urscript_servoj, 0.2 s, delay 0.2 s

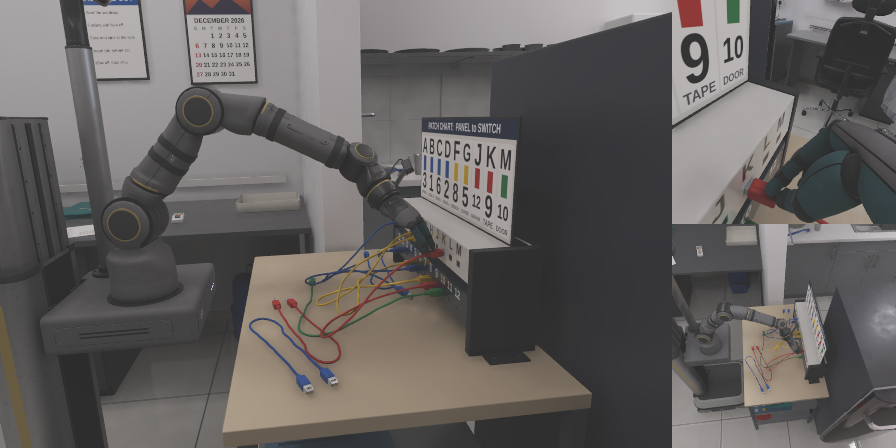R joints 9 30 3 87 124 -41 -47, 624 -158 155, 57 2 -82, -1 -100 -3, 0, tips 2 39 101, 15 39 103, 5 37 57. Torso joints 483. Base. Camera 352 -933 394, 12 97 -23, 99 -13 -3
servoj([0.1597, 0.5247, 0.0474, 1.5109, 2.1597, -0.7138, -0.8256])
rq_move(255)
set_thumb([0.002, 0.039, 0.101])
set_index([0.015, 0.039, 0.103])
set_middle([0.005, 0.037, 0.057])
set_torso([0.483])
set_base([0.000, 0.000, 0.0000])

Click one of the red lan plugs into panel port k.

servoj([0.1561, 0.5297, 0.0441, 1.5134, 2.1520, -0.7047, -0.8124])
set_thumb([0.013, 0.048, 0.099])
set_index([0.016, 0.030, 0.100])
set_middle([0.005, 0.037, 0.056])
set_base([0.000, 0.000, 0.0001])
